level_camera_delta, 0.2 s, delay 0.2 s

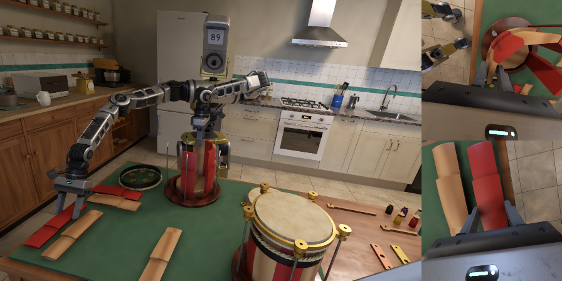R -446 546 619, -8 89 -46, -98 0 18, 54. L -16 364 913, 0 100 0, -21 1 -98, 23. Base. Camera 572, 3 36 93, 100 -8 0

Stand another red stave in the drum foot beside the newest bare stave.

R515446499503491500490 L501455500500501501500 B500500500
